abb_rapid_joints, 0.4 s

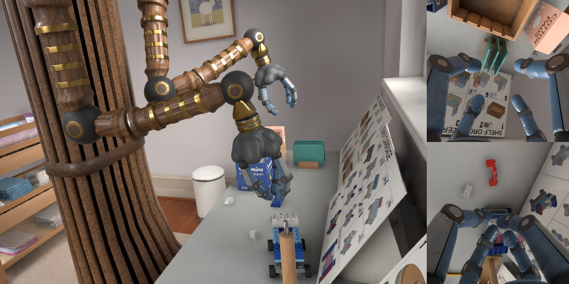R joints 12 -6 -25 110 -1 -91 39, 565 -114 150, 20 7 -98, 88 -45 15, 36, tips 0 -28 178, 10 0 178, 0 28 178, -11 0 178. L joints 93 -23 -54 131 -12 -97 -72, 500 418 264, 28 14 -95, -88 42 -20, 80, tips 0 50 179, 50 0 179, 0 -50 179, -50 0 179. Torso joints 574. Camera 752 -835 526, -40 87 -29, 92 38 -13
T_ROB_R: MoveAbsJ [11.7,-6.0,-24.8,110.0,-1.4,-90.7,38.6], vmax, fine, tool0;
T_ROB_R: g_MoveTo 36.0;
T_ROB_R: Set_thumb [0.0,-28.1,178.3];
T_ROB_R: Set_index [10.3,0.1,178.1];
T_ROB_R: Set_middle [-0.3,27.5,177.7];
T_ROB_R: Set_ring [-11.2,0.1,178.2];
T_ROB_L: MoveAbsJ [93.2,-23.4,-54.2,130.5,-12.1,-96.8,-72.0], vmax, fine, tool0;
T_ROB_L: g_MoveTo 79.6;
T_ROB_L: Set_thumb [0.0,49.6,178.6];
T_ROB_L: Set_index [49.7,0.0,178.7];
T_ROB_L: Set_middle [0.0,-49.6,178.9];
T_ROB_L: Set_ring [-49.7,0.0,178.9];
Set_torso [574.5];

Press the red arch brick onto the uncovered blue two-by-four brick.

T_ROB_R: MoveAbsJ [10.4,-7.0,-26.0,110.0,-2.8,-89.6,47.3], vmax, fine, tool0;
T_ROB_R: g_MoveTo 22.3;
T_ROB_R: Set_thumb [0.0,-19.9,179.2];
T_ROB_R: Set_index [5.4,0.0,178.7];
T_ROB_R: Set_middle [-0.3,20.9,179.2];
T_ROB_R: Set_ring [-6.2,0.1,178.8];
T_ROB_L: MoveAbsJ [93.2,-23.3,-54.3,130.5,-12.1,-96.7,-71.8], vmax, fine, tool0;
T_ROB_L: g_MoveTo 79.7;
T_ROB_L: Set_thumb [0.0,49.7,178.6];
T_ROB_L: Set_index [49.8,0.0,178.6];
T_ROB_L: Set_middle [0.0,-49.3,178.8];
T_ROB_L: Set_ring [-49.3,0.0,178.8];
